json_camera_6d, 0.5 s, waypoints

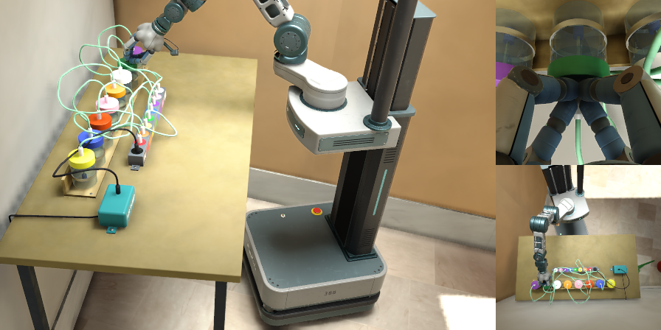R -417 -385 1972, -68 51 52, -61 -2 -79, 7, tips 0 -11 154, 11 0 153, 0 15 155, -15 0 155. Base. Camera 1049, 6 -79 -61
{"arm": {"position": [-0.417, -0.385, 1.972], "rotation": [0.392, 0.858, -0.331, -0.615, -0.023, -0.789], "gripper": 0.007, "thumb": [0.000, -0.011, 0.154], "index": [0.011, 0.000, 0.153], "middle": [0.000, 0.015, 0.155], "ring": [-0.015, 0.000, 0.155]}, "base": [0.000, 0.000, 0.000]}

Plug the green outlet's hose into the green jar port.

{"arm": {"position": [-0.421, -0.391, 1.968], "rotation": [0.428, 0.831, -0.355, -0.651, 0.011, -0.759], "gripper": 0.030, "thumb": [0.000, -0.025, 0.158], "index": [0.025, 0.000, 0.157], "middle": [0.000, 0.025, 0.158], "ring": [-0.025, 0.000, 0.158]}, "base": [0.000, 0.000, 0.000]}
